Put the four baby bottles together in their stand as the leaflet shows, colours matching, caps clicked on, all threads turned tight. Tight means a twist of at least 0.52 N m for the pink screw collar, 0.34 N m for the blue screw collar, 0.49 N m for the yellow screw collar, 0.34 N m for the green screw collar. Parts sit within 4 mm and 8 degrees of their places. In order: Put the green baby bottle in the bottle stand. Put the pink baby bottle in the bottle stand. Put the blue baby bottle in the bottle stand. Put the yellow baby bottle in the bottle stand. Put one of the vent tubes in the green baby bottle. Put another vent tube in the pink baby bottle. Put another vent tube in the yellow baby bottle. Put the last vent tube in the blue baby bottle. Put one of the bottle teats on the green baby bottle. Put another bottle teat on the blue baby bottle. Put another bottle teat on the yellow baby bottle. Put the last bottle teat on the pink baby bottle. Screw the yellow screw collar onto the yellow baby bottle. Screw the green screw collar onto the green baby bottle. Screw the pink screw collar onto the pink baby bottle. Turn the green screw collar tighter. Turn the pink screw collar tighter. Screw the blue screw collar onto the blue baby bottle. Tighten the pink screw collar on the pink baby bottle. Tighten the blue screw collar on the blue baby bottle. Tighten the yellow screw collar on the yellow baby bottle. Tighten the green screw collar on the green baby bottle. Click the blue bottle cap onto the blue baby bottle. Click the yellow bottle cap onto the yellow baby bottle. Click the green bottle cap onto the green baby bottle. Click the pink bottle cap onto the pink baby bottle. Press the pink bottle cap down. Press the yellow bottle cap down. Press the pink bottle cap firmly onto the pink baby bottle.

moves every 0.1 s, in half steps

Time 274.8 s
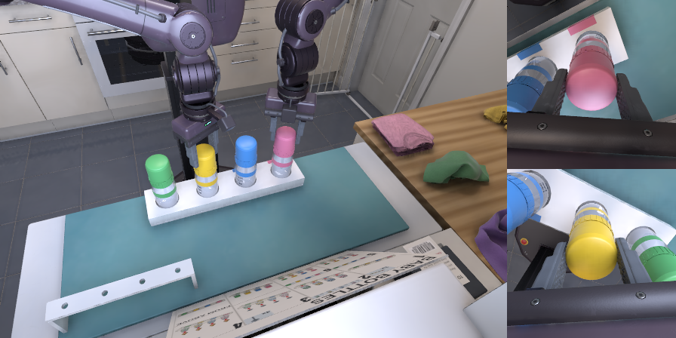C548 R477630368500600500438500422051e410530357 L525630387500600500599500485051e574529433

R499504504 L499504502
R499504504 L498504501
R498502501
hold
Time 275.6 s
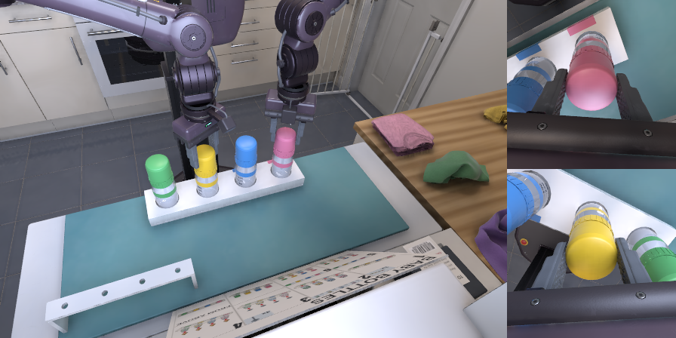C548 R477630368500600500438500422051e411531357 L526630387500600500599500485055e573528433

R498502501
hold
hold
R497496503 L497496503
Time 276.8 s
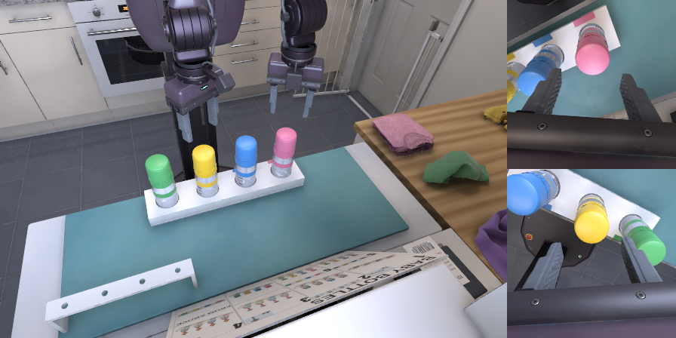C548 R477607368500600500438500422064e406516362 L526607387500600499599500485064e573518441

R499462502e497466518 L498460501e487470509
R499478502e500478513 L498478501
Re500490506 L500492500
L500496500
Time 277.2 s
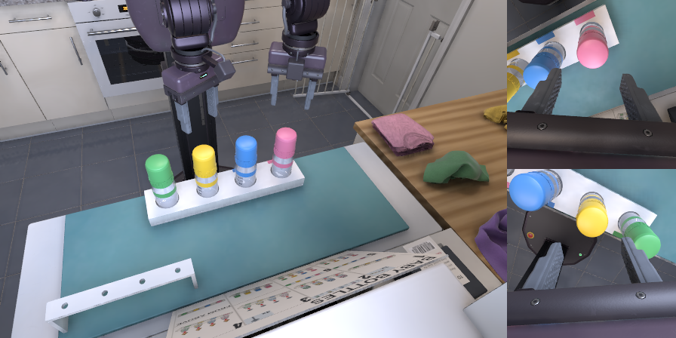C548 R477603368500600500438500422064e406511366 L525603387500600500599500485064e571514443

R498500501
hold
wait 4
R497498503
hold
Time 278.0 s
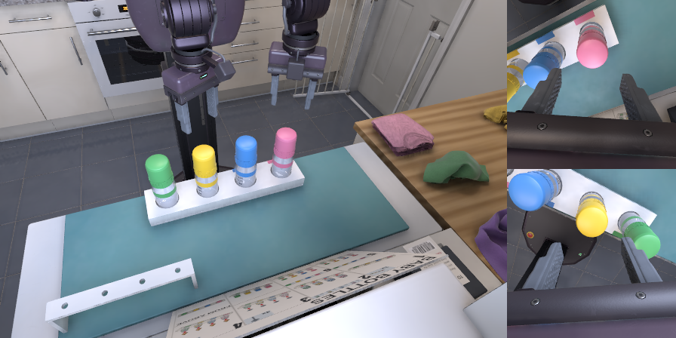C548 R477603368500600500438500422064e406511366 L526603387500600500599500485064e571514443

hold
R498500501
L498504501500500500506
L499514502
L499526502
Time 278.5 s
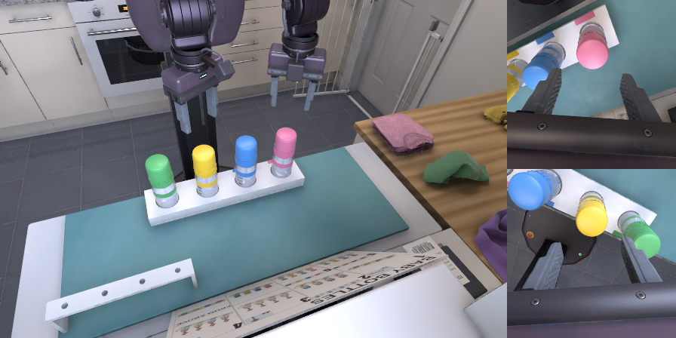C548 R477603368500600500438500422064e406511366 L526604387500600500599500485064e571514442

L499538502
L498548501
L498556501
L498558501e497522474
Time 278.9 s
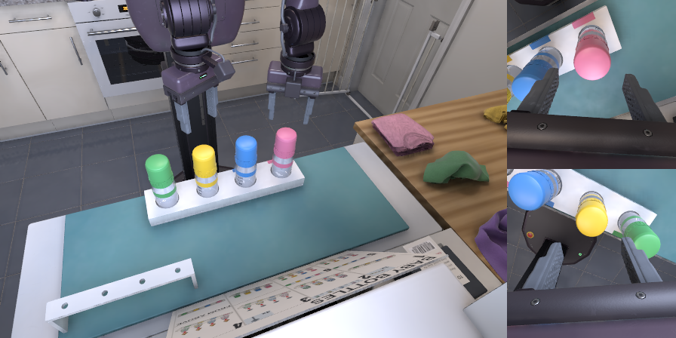C548 R477603368500600500438500422064e406511366 L526615387500600500599500485070e572519438

L499560502e495522474
L500554500500500500500
L498544501
L498532501
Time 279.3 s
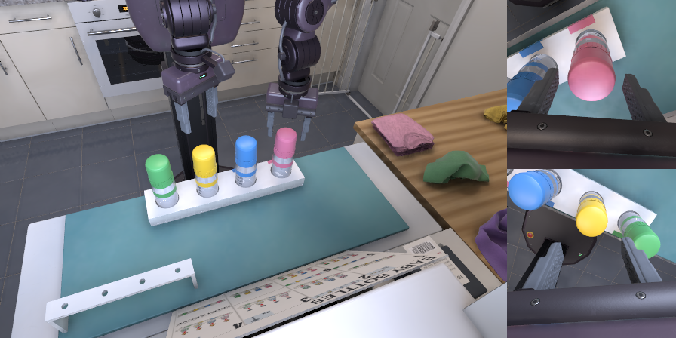C548 R477603368500600500438500422064e406511366 L526627387500600500599500485070e572524434

L498520501
L499510502
hold
hold
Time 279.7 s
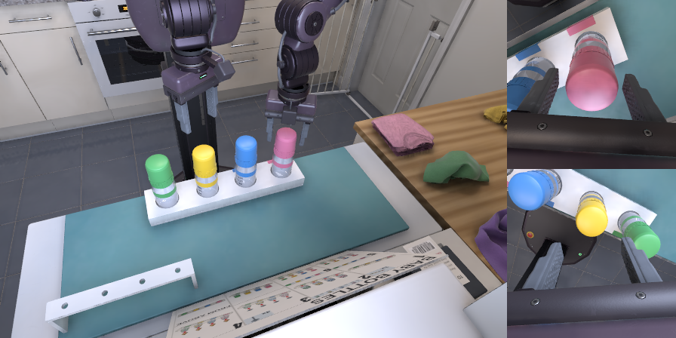C548 R477603368500600500438500422064e406511366 L526630387500600500599500485070e572526433

hold
L498498501500500500460
L498498501500500500460
L499498502500500500460
hold
L498498501500500500460
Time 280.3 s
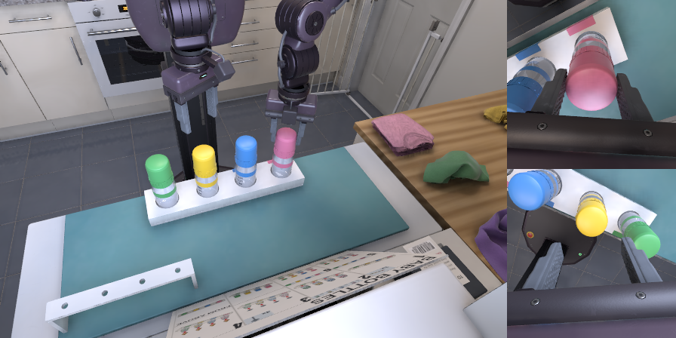C548 R477603368500600500438500422064e406511366 L526630387500600500599500485052e572526433

L498498501500500500460
L498498501500500500490
L499498502500500500490
L499496502498500499490
L499494502
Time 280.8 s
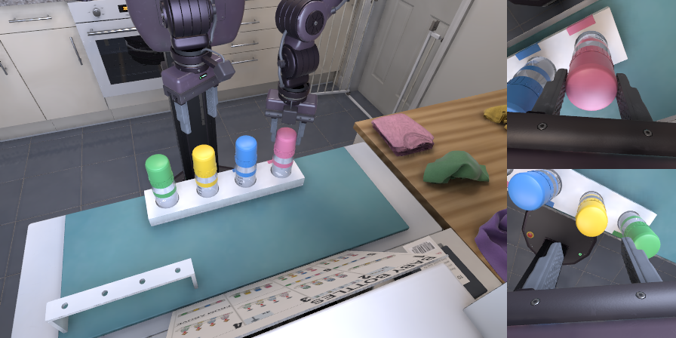C548 R477603368500600500438500422064e406511366 L526630387500600500599500485051e572526433

L498492501
hold
hold
hold
L497498503
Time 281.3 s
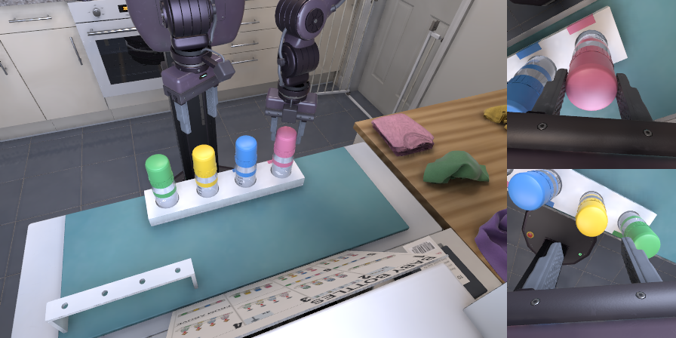C548 R477603368500600500438500422064e406511366 L526629387500600500599500485051e572525433

L496500505
hold
L499502504
L499504502
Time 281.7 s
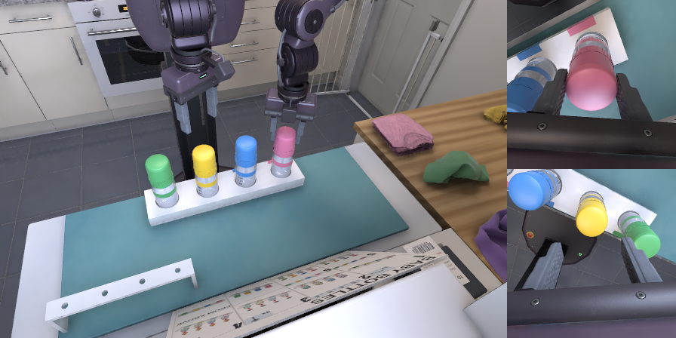C548 R477603368500600500438500422064e406511366 L526630387500600500599500485051e572525433

hold
L498500501
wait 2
L499500502500500500513
hold
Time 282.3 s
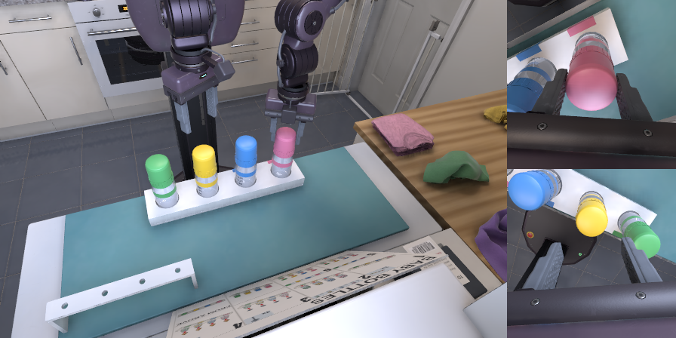C548 R477603368500600500438500422064e406511366 L526630387500600500599500485051e572526433

hold
hold
hold
hold
R498498501 L498492501
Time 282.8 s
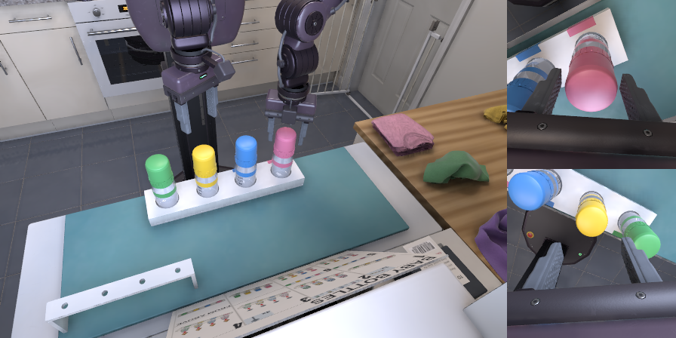C548 R477603368500600500438500422064e406511366 L526630387500600500599500485064e572526433

L498480501
L498462501
L498446501e496470515
L499432502
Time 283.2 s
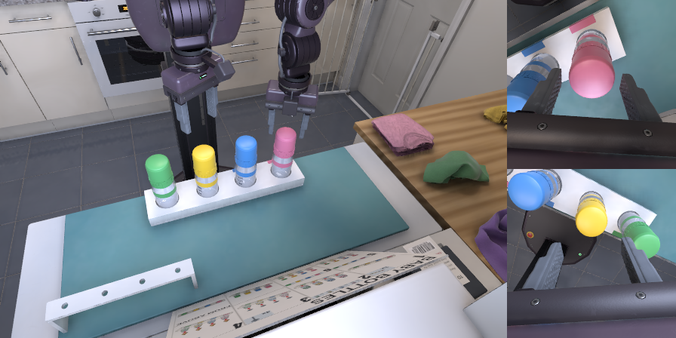C548 R477603368500600500438500422064e406510366 L526623387500600500599500485064e572522436

L499422502
L498424501
L498436501
L498454501
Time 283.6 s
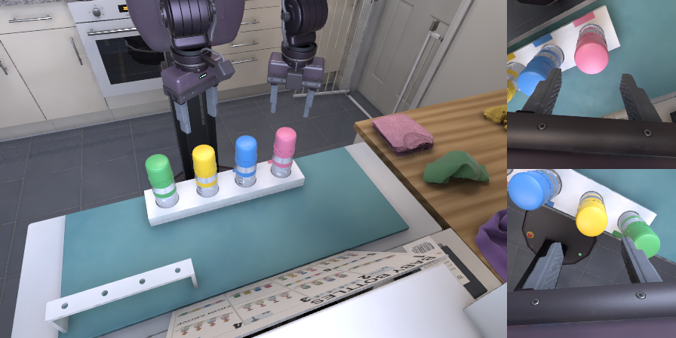C548 R477603368500600500438500422064e406511366 L526607387500600499599500485064e572516441

L498470501e492482506
L498484501e492488500
hold
L499498502
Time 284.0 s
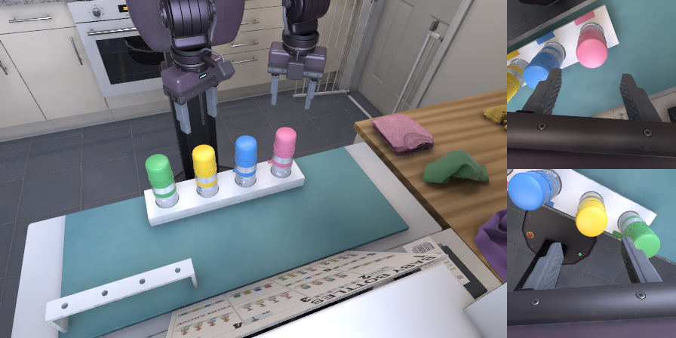C548 R477603368500600500438500422064e406510366 L525603387500600500599500485064e571513443

hold
hold
hold
hold
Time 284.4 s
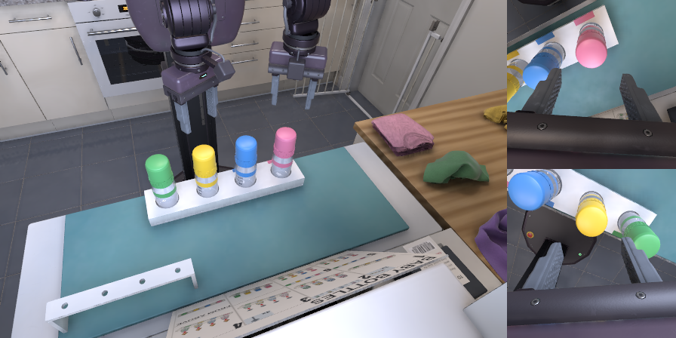C548 R477603368500600500438500422064e406510366 L526603387500600500599500485064e571513443

hold
hold
hold
hold
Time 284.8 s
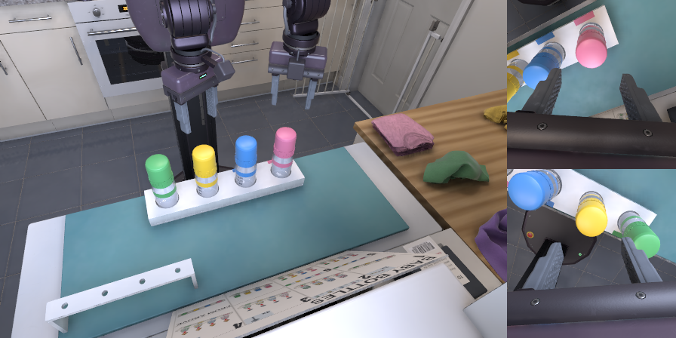C548 R477603368500600500438500422064e406510366 L526603387500600500599500485064e571513443

done
